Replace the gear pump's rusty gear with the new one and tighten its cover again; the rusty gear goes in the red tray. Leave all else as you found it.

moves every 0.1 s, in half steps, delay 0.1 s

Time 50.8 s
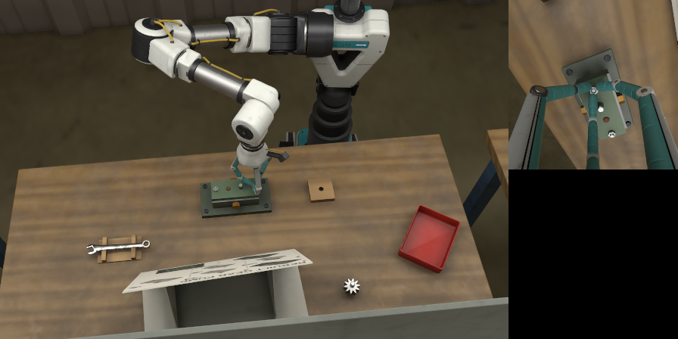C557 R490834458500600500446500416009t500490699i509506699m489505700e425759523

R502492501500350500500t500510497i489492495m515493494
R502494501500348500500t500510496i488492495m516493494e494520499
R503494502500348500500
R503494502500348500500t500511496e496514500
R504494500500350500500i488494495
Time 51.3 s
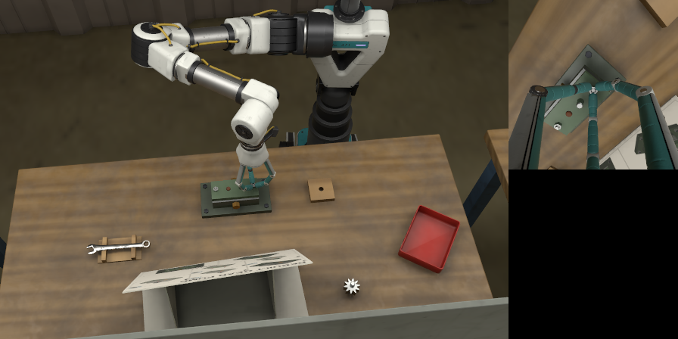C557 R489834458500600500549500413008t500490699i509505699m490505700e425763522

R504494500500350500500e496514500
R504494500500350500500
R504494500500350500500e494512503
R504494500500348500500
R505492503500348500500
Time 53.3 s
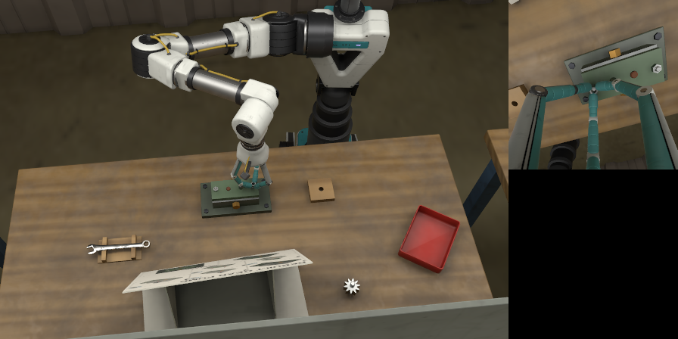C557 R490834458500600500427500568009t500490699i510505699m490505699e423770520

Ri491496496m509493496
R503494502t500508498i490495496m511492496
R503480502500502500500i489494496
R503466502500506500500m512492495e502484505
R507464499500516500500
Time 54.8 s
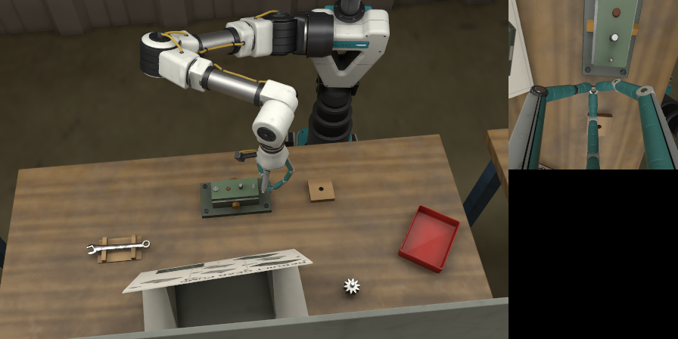C557 R504828451500600500552500586008t500491699i510505699m490505699e433758510

R548500479500634500500e533474470
R548512479500632500500e534478468
R545530481500624500500e534482468
R535558487498594499500e522500473
R523582492498560499500
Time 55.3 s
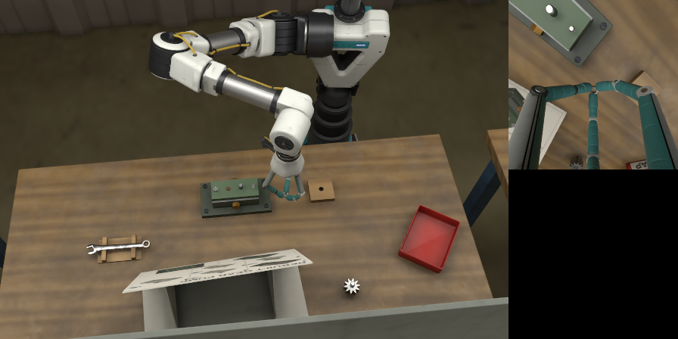C557 R513833447500600500599500514008t500491699i510505699m490505699e441752503

R511592497498530499500
R504588500t500508497i489494496m512492495
R503566504
R503544504
hold
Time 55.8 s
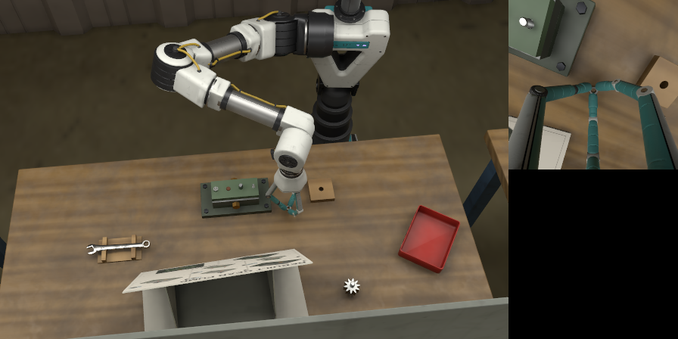C557 R514849447500600500600500500008t500490699i510505699m490505699e441759499

hold
hold
hold
Rt500506498i491496497m509494497
R502498501t500502499i497499499m503498499
Rt500499500i501500500m499500500
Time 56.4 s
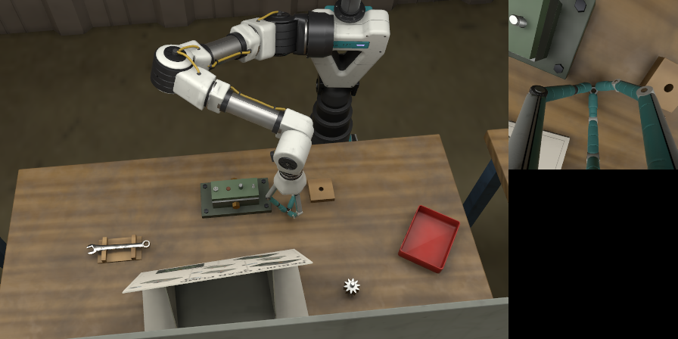C557 R514850447500600499600500501009t500490699i510505699m490505700e441760499

Rt500499500i501500500m499501500
Rt500498500i502501500m499501500
Rt500498500i502501500m498501500
Rt500495500i504502500m496502500
Ri503502500
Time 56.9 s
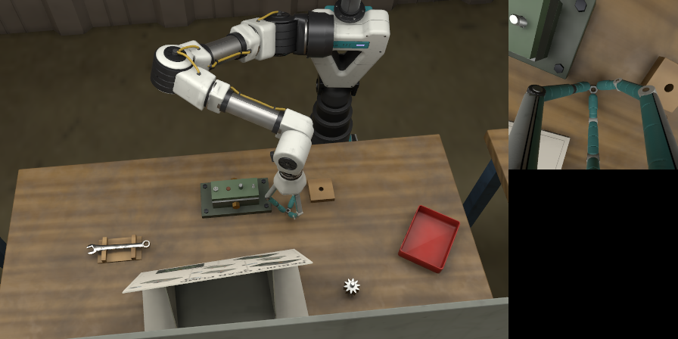C557 R514850447500600499600500501016t500486699i513507699m487507700e441760499

Rt500496500
hold
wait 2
R503474502e502486505
R501450503500504500500t500501500m501500499
R496422503500526500500t500503499i495498499m506497498
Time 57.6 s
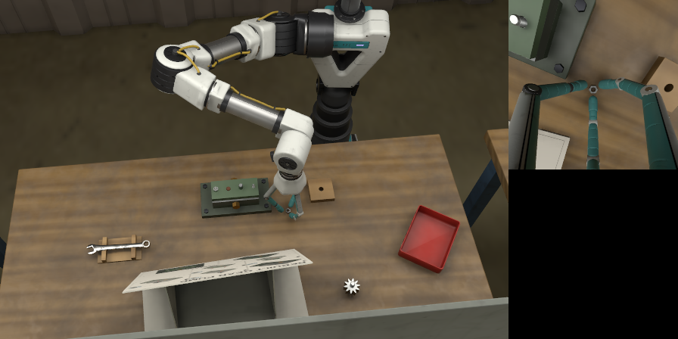C557 R514849446500600499600500501022t500482699i515508699m485509700e441758500

R490410506500552500500t500501501i500500501m501500500
R478408506502586501500t500502500i496498499m504498499e495458534
R466414508502610501500t500499501i502501501m497502501e490458543
R450436511500626500500e478470552
R435460514500632500500e469486556
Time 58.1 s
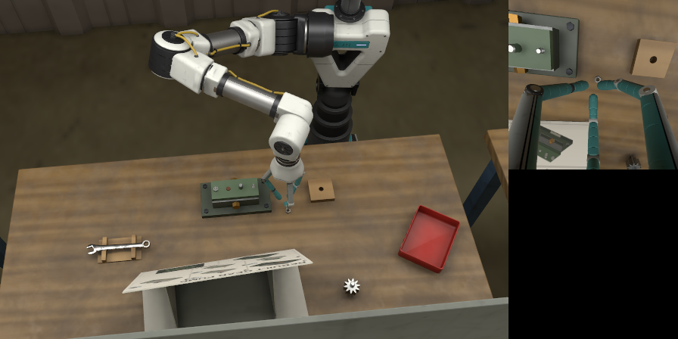C557 R510832447500600500588500452018t500484699i513507699m487508699e439750507

R424480517500634500500e461500558
R419490519500634500500e460506560
R417496518500636500500e460512560
R416498520502636501500e456530555
R415498517502636501500e456540551
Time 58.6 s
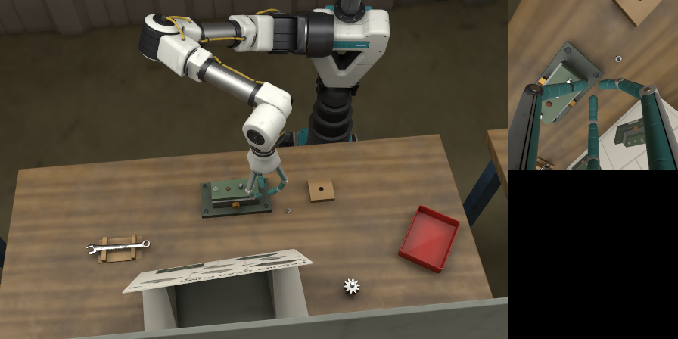C557 R493828450500600500511499401021t500484700i514508700m485509700e431751520

R415500517502634501500e456546551
R414498519499634502500e457556549
R416498520499634502500
R417498518499632502500
R422498516502624501500
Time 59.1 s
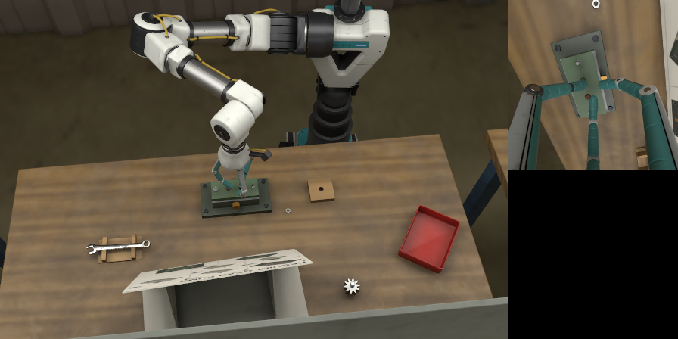C557 R475828453500600500425500434021t500484700i514508700m485509700e422761530

R437498515502602501500
R453498510501578503500
R473498508499548502500e489524517
Re494516506
hold
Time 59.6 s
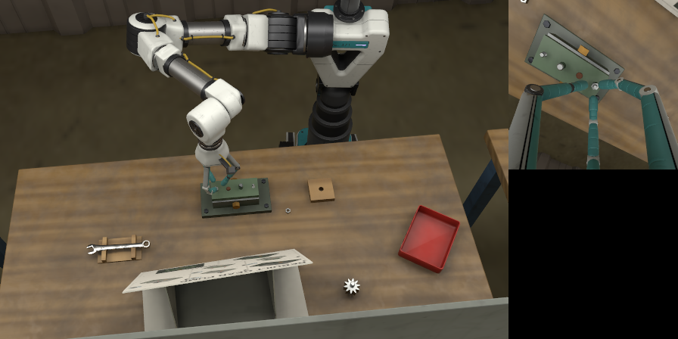C557 R464829455500600500401500489021t500484700i514508700m485509700e419766535

hold
hold
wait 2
R501510503
R501522503
R501532503
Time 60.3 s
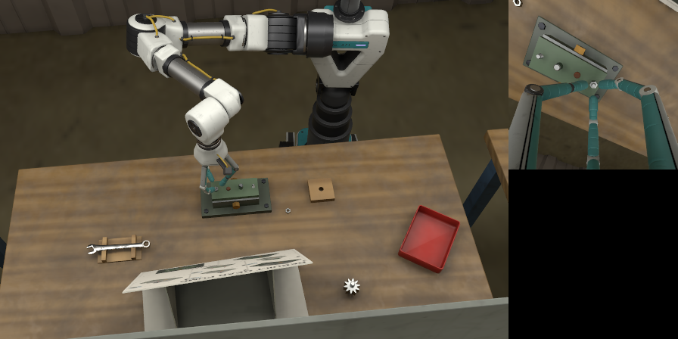C557 R463830455500600500400500491021t500484700i514508700m485509700e419767535

R503532504
hold
R503508502
hold
hold
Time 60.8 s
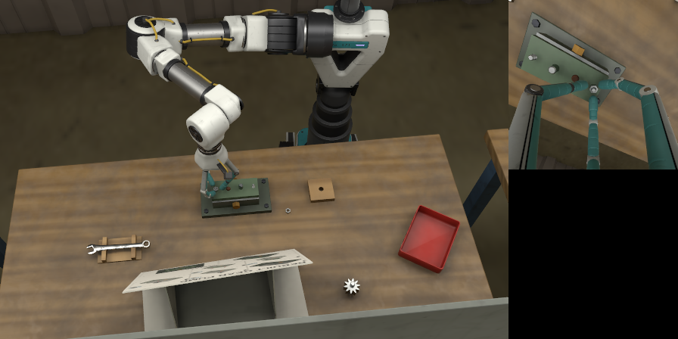C557 R463835455500600500400500491021t500484700i514508700m485509700e418768535

Rt500503500i497498500m502498500
Rt500505500i495497500m504497500
Rt500505500m504497500
Rt500505500i495497500m505498500
Rt500505500i499500500m505498500
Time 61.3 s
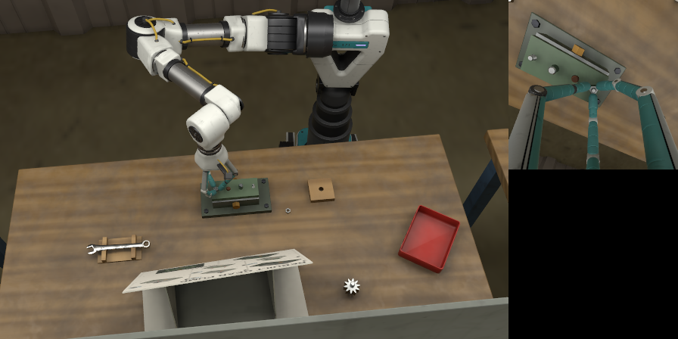C557 R463835455500600500400500491010t500489700i510506700m489506700e418768535

Rt500501499i498499499m501500499
Rt500505497i491495496m507496496
Rt500509496i485491494m513492494
hold
Rt500505499i491495496m507496498
Rt500503499i493496497m507496498
Rt500504499i491495497m508496497
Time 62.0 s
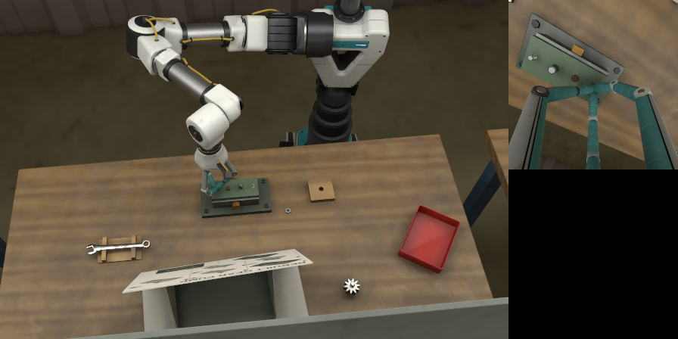C557 R463834455500600500400500491001t500495697i506503698m493504698e418768535

Rt500505498i490494496m510495496
Rt500506498i488494495m511494496
Rt500507497i487493494m513493495
R503502504502474501500t500508497i486492494m514492494
R503502504502428501500
R503502504500388500500t500507498i487492494m513493495
R501502503501364498500m512493495e496512503
R501502503501354498500t500506498i488493495
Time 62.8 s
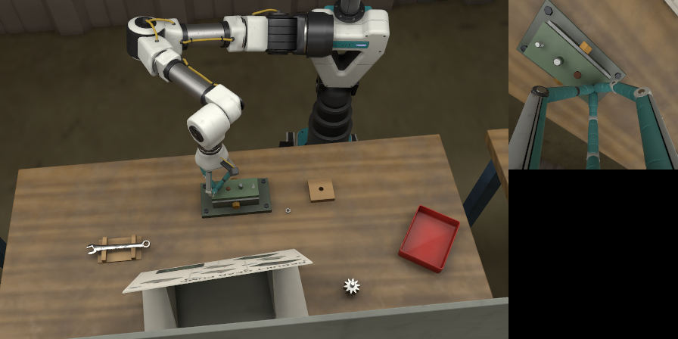C557 R463834455500600500412499453001t500495697i506504699m493504698e418769535

R502502501500350500500
R502504501500350500500e499504502
R501504503500350500500
R502504501502350501500
R502504501502350501500
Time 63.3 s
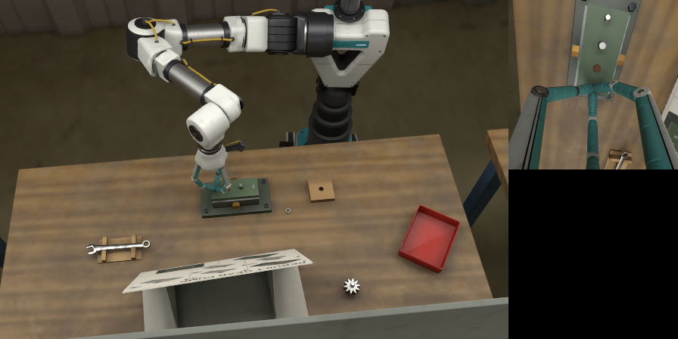C557 R463834455500600500487500401001t500494697i506503698m492503698e418770535

R502504501500350500500e498510499
R502504501501350498500
R502504501501348498500
R502504501500348500500e499506502
R502504501500350500500
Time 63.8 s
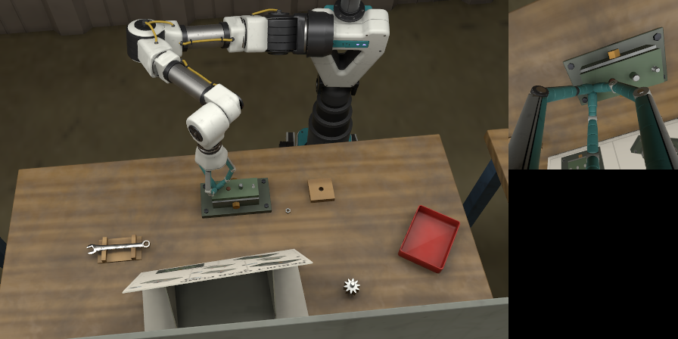C557 R463834456500600500586500449001t500494697i506503698m492503698e418771535

R503504499500350500500
R503504499500350500500
R503504499500350500500e497510501
R504504500500350500500
R504504500500348500500e499502502
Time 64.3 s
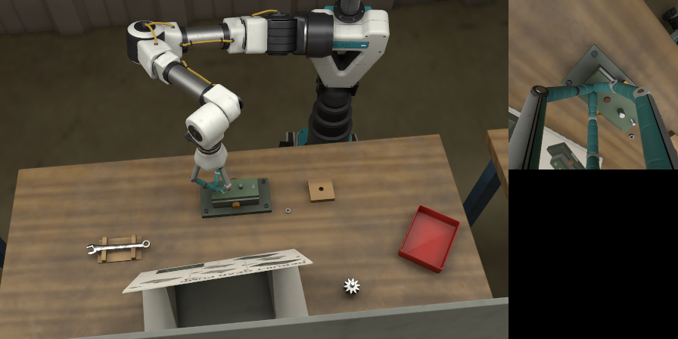C557 R463834456500600500591500541001t500494697i506503698m493503698e418772534

R504504500500348500500
R504504500500348500500
R504504500500350500500
R504504500500350500500e498506503
R506504501500368500500t500505498i490495495m510495496
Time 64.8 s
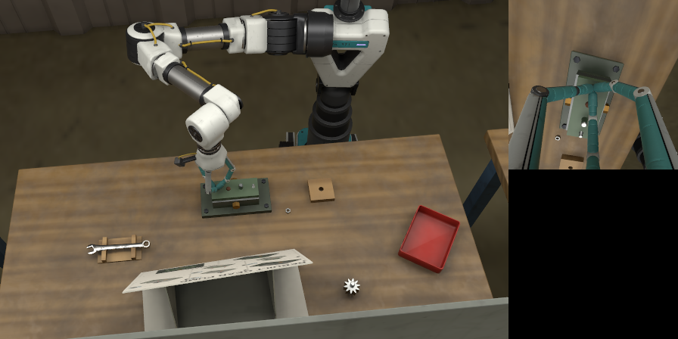C557 R463834455500600500498500600001t500494697i506503698m493503698e418773534

R505504503500402500500t500499500i498499498m503499498
R505504503500440500500t500491502i506504501m495503501
Rt500489503i508505502m492505502
Rt500487503i509506502m491506502
Ri507504501m495503501
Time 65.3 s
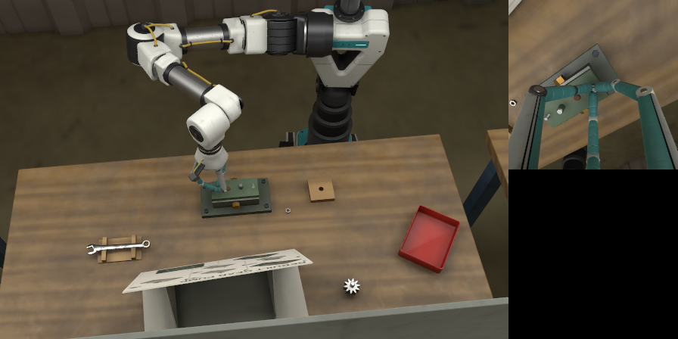C557 R463835456499600500446500584016t500485699i512507699m488507699e418773534

Rt500499500i502501500m499501500
Ri499500500
R502498501500508500500
R502498501500548500500
R502498501500594500500
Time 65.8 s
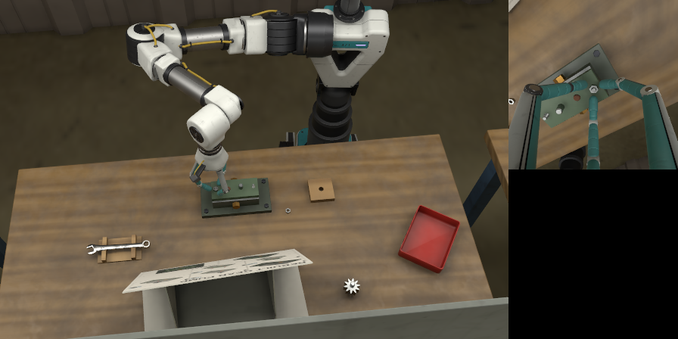C557 R463835455500600500448500585022t500483700i515509700m485509699e418773534

R502496501500628500500e499496506
R503496502500644500500
R503496502500648500500
R503498502499650502500
R501498503499650502500e500496504
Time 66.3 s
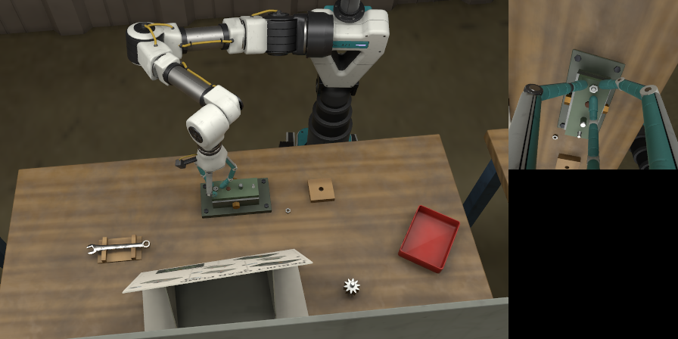C557 R463835455500600500535500593022t500483700i515509700m485509699e418773534

R501498503500650500500
R502496501500650500500
R503498502500652500500
R503498502500652500500e501494503
R503498502500652500500
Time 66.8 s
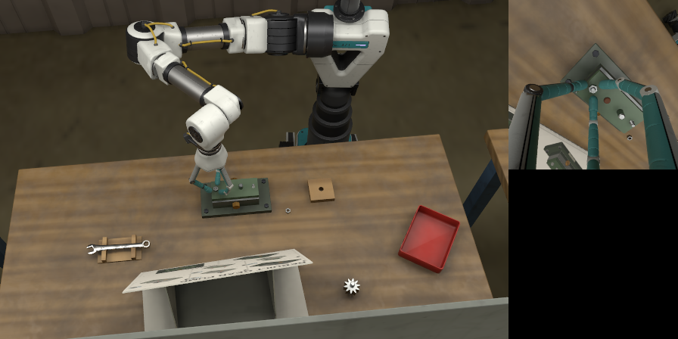C557 R463835455500600500599500513022t500483700i515509700m485509699e418772535

R502496501500650500500
R502498501500650500500
R501498503500650500500e501496503
R503498504500652500500
R503496504500652500500
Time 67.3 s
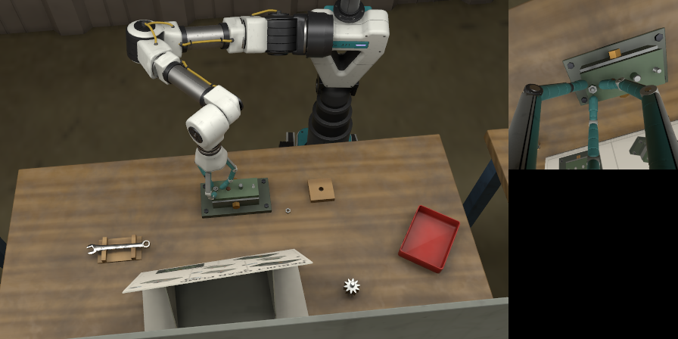C557 R463835455500600500567500426022t500483700i515509700m485509699e418771535

R503496502500650500500
R502498501500650500500e501498498
R502498501500650500500
R502498501500652500500
R503498504500652500500e501496503
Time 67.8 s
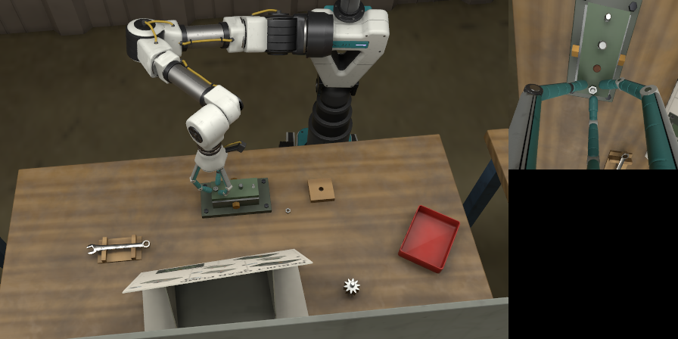C557 R463835455500600500457500410022t500483700i515509700m485509699e418770535

R502498501500652500500
R503496502499644502500t500503500i497498500m502498500
R503496502499614502500t500505500i496497500m504497500
R503498504500576500500t500506500i495497500e501496503
R501498503500540500500t500506500i495497500m504498500
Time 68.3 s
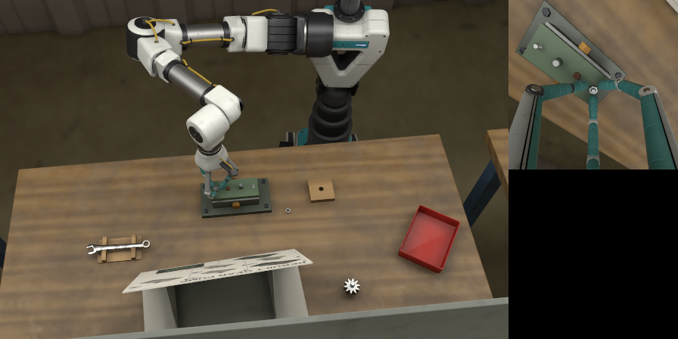C557 R463835455500600500401500485015t500487700i512507700m488507699e418769535

R501496503500518500500t500505500i495497500m504498500
Rt500501500i500500499m501500500
Rt500505498i494497497m505497498
Rt500509496i488494495m510494496
Rt500512495i484492494m514492494
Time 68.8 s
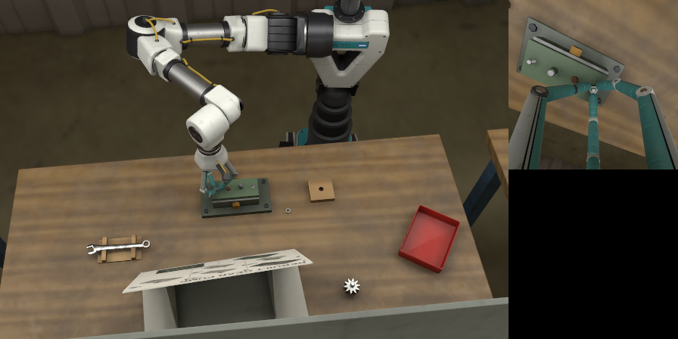C557 R463835455500600500400500498010t500490700i510505699m490506700e418768535

R503498502500474500500
R503498502500428500500
R503500502500386500500t500505499i491494497m508495497
R502504501500362500500t500505499i491495497m508495497e497510501
R502504501500352500500t500506498i490494496m509494496
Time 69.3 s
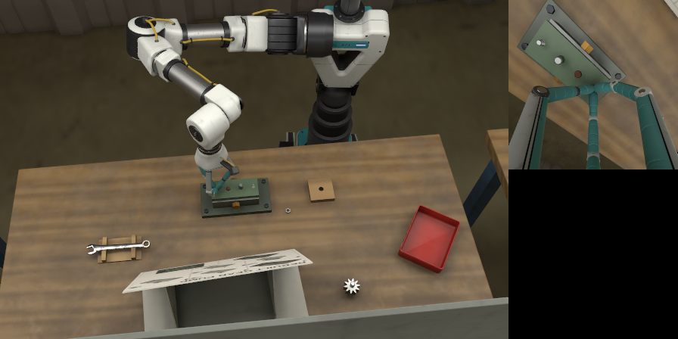C557 R463834455500600500414500449001t500495698i506504698m493504698e418769535

R502504501500348500500i489494495m510494495
R502504501500348500500e497512501
R502504501501348498500
R503504502502348501500
R503504502502348501500e499508497
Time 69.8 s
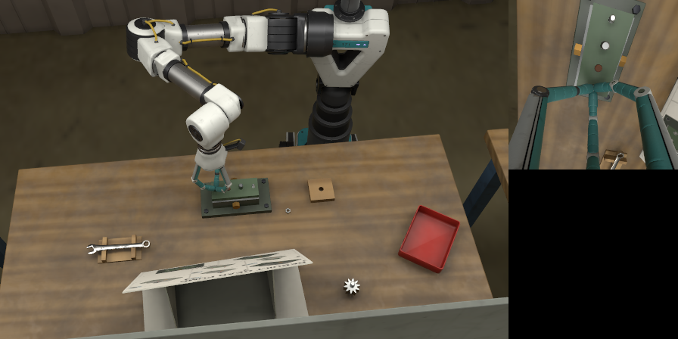C557 R463834455500600500504500400001t500494698i506503698m493504698e418770535

R503504502500348500500
R503504502501348498500e497506505
R503504502501348498500
R503504502500346500500
R503504502500346500500e499506502
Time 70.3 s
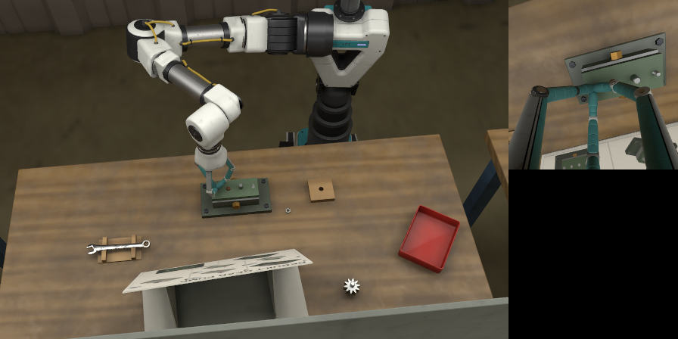C557 R463834456500600500590500456001t500494698i506503698m493503698e418771534

R503504502500348500500
R504504500500348500500
R504504500500348500500
R503504502501348498500e498510499
R504504500501348498500
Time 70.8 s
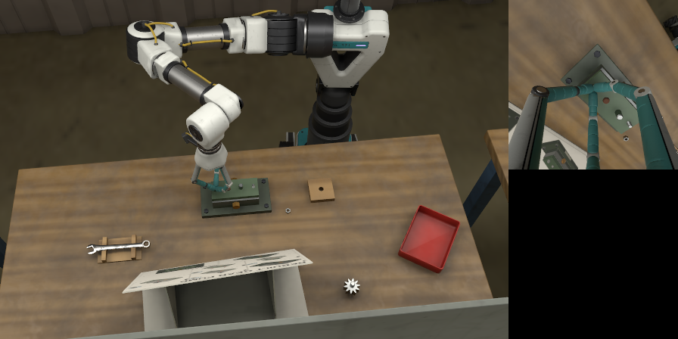C557 R463834456500600500582500558001t500494698i506503698m493504698e418772534

R503504502500346500500
R503504502500346500500e498506503
R503504502500346500500
R503504502500348500500
R503504502500368500500t500505498i491495496m508495497
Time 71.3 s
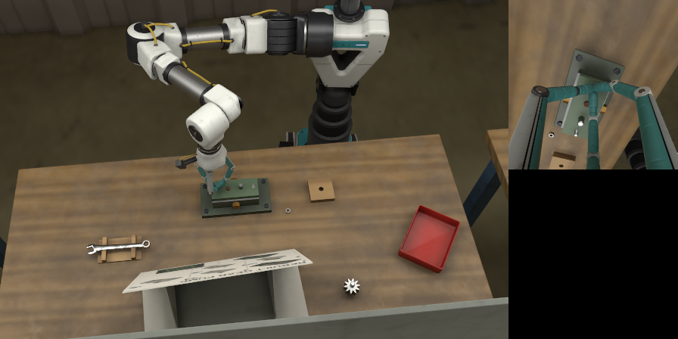C557 R463834455500600500487500599001t500495697i506503698m493504698e418773534

R503504502500402500500t500498500i498499498m502499499
R503504502500440500500t500491502i505504501m495503501e499504502
Rt500489503i508505502m492505502
R503504502t500487503i509506502m491506502
Rt500492501i505503501
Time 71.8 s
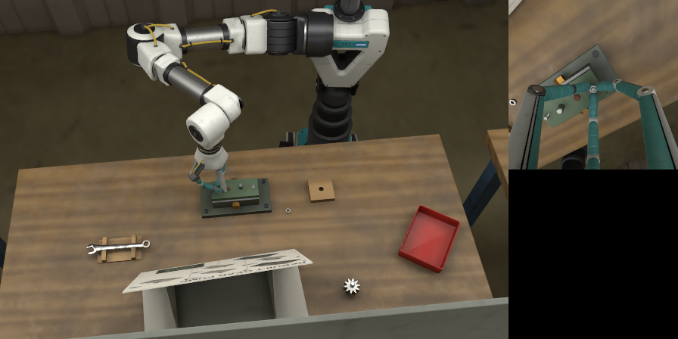C557 R463835455500600500446500584019t500484700i513508699m486508699e418774534

R503498502500498500500t500498500i502501500m499501500
Rt500501500
Rt500502500m501499500
R503498502500508500500
R503498504500548500500
R503498504500594500500e499498506
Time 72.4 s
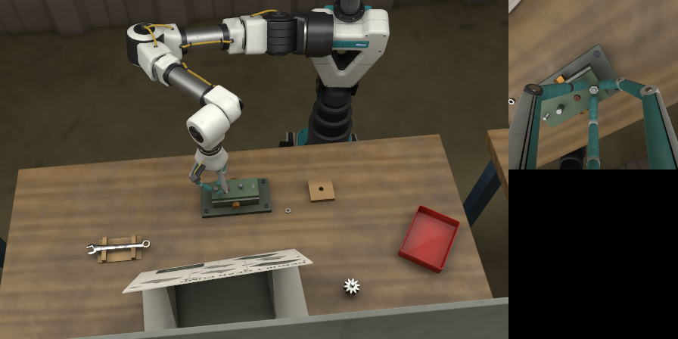C557 R463835455500600500447500585022t500483700i515509700m485509699e418774534

R501498503500628500500
R502496501500644500500
R502496501500648500500
R502496501500650500500e501494503
R502498501500650500500
